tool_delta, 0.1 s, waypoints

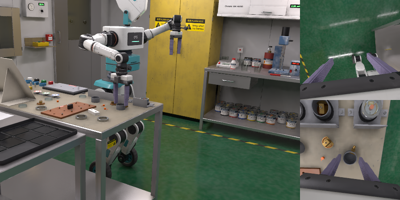R -147 471 1706, 0 100 0, 80 0 -59, 68. L 210 240 2414, 0 100 0, -51 0 -86, 128. Base. Camera 512, 1 25 97, 100 -5 0

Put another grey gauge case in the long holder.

R500500507500500500500 B500500500
